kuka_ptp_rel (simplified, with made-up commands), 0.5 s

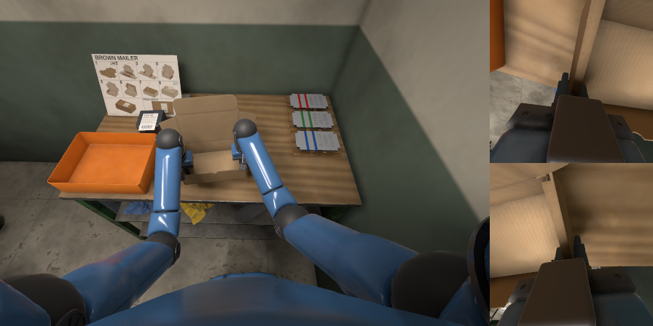R joints -21 28 78 -1 -101 16, 583 -25 907, 9 1 -100, 8 -100 0, 13. L joints -1 17 96 -1 -108 5, 549 216 909, 9 2 -100, 8 -100 -1, 13. Torso joints 712. Base. Head -3 56. Camera 100 -3 1626, 56 -3 -83, -5 -100 0

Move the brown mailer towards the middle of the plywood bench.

R: PTP_REL {A1 -0.10, A2 -0.09, A3 0.23, A4 -0.06, A5 -0.12, A6 0.08}
R: GRIP(3.4)
L: PTP_REL {A1 0.08, A2 -0.19, A3 0.32, A4 0.04, A5 -0.08, A6 -0.07}
L: GRIP(3.4)
SET_base({forward 45.7, left -32.2, turn_left -0.50})
